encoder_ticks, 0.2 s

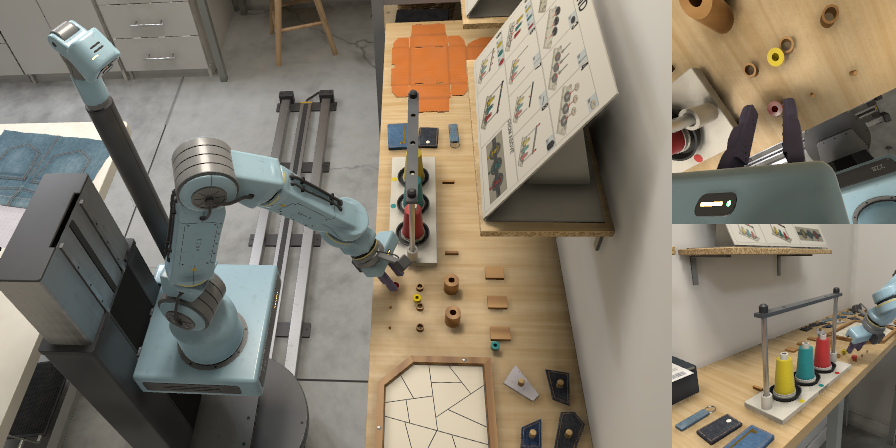R joints 12 14 31 133 -79 30 -88, 482 57 44, 48 -16 -86, -33 -95 0, 30. Torso joints 404. Base. Camera 538 -698 1169, -13 63 -77, 99 9 -10
2189,2210,2404,3558,1150,2386,1045,30,404,0,0,2048

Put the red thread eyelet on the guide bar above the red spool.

2169,2228,2389,3567,1092,2384,1110,30,404,0,0,2048
